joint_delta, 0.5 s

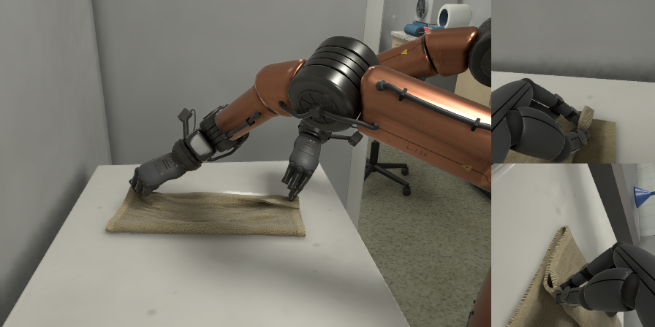R joints -45 75 -33 57 -118 -68 43, 484 244 890, 25 24 -94, -70 71 0, 0, tips 11 35 106, 13 47 106, 5 38 53, -9 36 47. L joints 25 56 13 65 78 -50 -22, 667 486 888, 63 14 -76, 21 -98 -1, 0, tips 11 -35 102, 14 -49 104, 6 -38 53, -9 -36 47. Torso joints 65. Camera -137 727 1289, 79 -47 -39, -52 -86 0

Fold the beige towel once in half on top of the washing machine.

R478491493526497525493532t501471498i499524498m500498507r500497508 L498503501493503498495530t502525502i498480502m500501507r500502508
